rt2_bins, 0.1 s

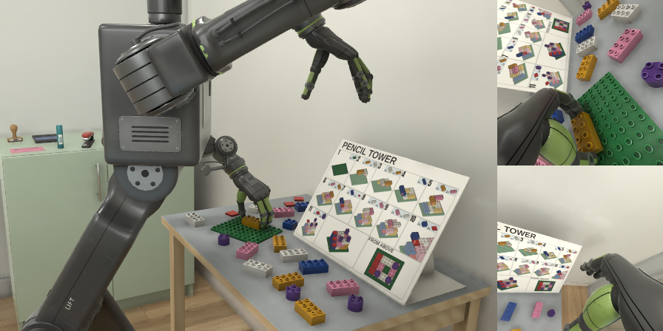R 355 53 428, 0 0 -100, 100 0 0, 96, tips 15 -12 123, 21 106 124, 4 106 125, -13 107 122, -28 104 102. L 204 374 26, 10 10 -99, -78 63 -2, 57, tips 14 -7 124, 23 -79 125, 6 -80 124, -10 -42 56, -22 -42 50. Base. Camera 182 -990 549, 0 97 -26, 100 1 3

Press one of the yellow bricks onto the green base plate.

0 128 128 128 128 128 128 0 128 128 128 128 128 128 128 128 128 128 128 128 128 128 128 127 128 126 123 129 128 142 128 126 127 128 129 127 128 129 127 128 128 128 128 128 128 128 128 128
